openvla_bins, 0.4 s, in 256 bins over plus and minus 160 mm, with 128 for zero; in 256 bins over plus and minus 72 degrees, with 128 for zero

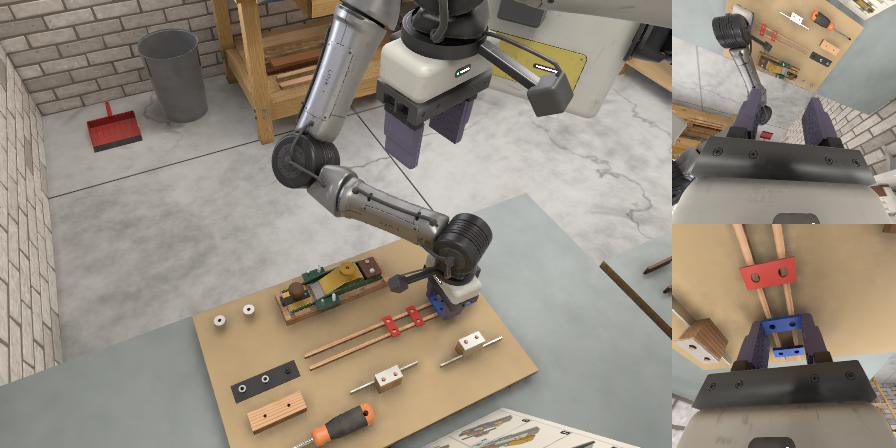R 201 143 884, 0 65 76, -41 -69 59, 41. L 89 -88 476, 0 65 76, -79 47 -40, 52. Base. Camera 808, 0 -65 -76

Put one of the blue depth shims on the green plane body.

113 108 110 128 117 114 100 128 128 128 128 128 128 141 128 128 128
